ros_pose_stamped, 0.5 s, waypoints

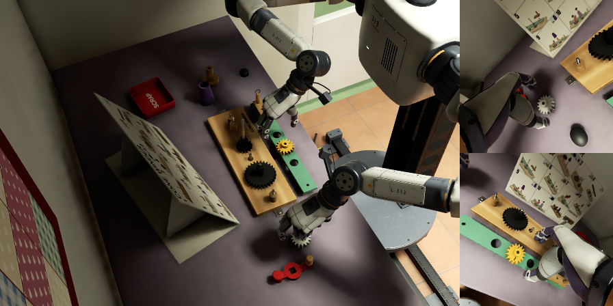R 426 -12 80, 0 0 -100, 100 1 0, 75, tips 15 2 125, 24 91 126, 6 91 125, -10 40 66, -21 39 60. L 509 286 54, 0 0 -100, -100 10 0, 76, tips 15 -1 125, 24 -92 126, 6 -92 126, -10 -40 66, -21 -39 59. Base. Camera 866 853 1252, -19 -57 -80, -92 39 -6
right_pose: {position: {x: 0.4264, y: -0.0117, z: 0.0800}, orientation: {x: 0.704, y: 0.710, z: -0.001, w: 0.001}}
right_gripper: {position: 0.0748}
right_thumb: {thumb_x: 0.0150, thumb_y: 0.0016, thumb_z: 0.1246}
right_index: {index_x: 0.0239, index_y: 0.0913, index_z: 0.1255}
right_middle: {middle_x: 0.0065, middle_y: 0.0915, middle_z: 0.1250}
right_ring: {ring_x: -0.0097, ring_y: 0.0403, ring_z: 0.0659}
right_little: {little_x: -0.0214, little_y: 0.0390, little_z: 0.0598}
left_pose: {position: {x: 0.5094, y: 0.2865, z: 0.0541}, orientation: {x: -0.672, y: 0.741, z: 0.002, w: 0.001}}
left_gripper: {position: 0.0759}
left_thumb: {thumb_x: 0.0150, thumb_y: -0.0013, thumb_z: 0.1246}
left_index: {index_x: 0.0242, index_y: -0.0922, index_z: 0.1258}
left_middle: {middle_x: 0.0061, middle_y: -0.0923, middle_z: 0.1256}
left_ring: {ring_x: -0.0097, ring_y: -0.0403, ring_z: 0.0659}
left_little: {little_x: -0.0213, little_y: -0.0389, little_z: 0.0595}
base: {forward: 0.0000, left: 0.0000, turn_left: 0.000}

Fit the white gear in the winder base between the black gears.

right_pose: {position: {x: 0.4205, y: 0.0205, z: 0.0710}, orientation: {x: 0.704, y: 0.710, z: 0.001, w: 0.000}}
right_gripper: {position: 0.0743}
right_thumb: {thumb_x: 0.0152, thumb_y: 0.0021, thumb_z: 0.1245}
right_index: {index_x: 0.0239, index_y: 0.0915, index_z: 0.1255}
right_middle: {middle_x: 0.0064, middle_y: 0.0914, middle_z: 0.1250}
right_ring: {ring_x: -0.0097, ring_y: 0.0404, ring_z: 0.0658}
right_little: {little_x: -0.0212, little_y: 0.0390, little_z: 0.0598}
left_pose: {position: {x: 0.5111, y: 0.2914, z: 0.0495}, orientation: {x: -0.673, y: 0.740, z: 0.001, w: 0.003}}
left_gripper: {position: 0.0763}
left_thumb: {thumb_x: 0.0151, thumb_y: -0.0014, thumb_z: 0.1247}
left_ring: {ring_x: -0.0097, ring_y: -0.0403, ring_z: 0.0660}
left_little: {little_x: -0.0210, little_y: -0.0390, little_z: 0.0589}
